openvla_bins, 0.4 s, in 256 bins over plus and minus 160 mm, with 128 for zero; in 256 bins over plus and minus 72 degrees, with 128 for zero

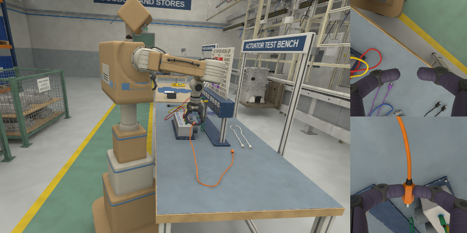R 106 50 1115, -3 90 43, -90 -22 38, 9, tips 0 -13 129, 0 12 130. L -199 -223 1619, -5 95 31, -72 -25 65, 22, tips 0 19 130, 0 -19 131. Base. Camera 550, 5 -95 -32

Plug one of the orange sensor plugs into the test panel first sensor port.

142 53 167 120 187 150 0 128 128 128 128 128 128 128 128 129 128 128 128 44 128 128 128 128 128 128 128 128 128
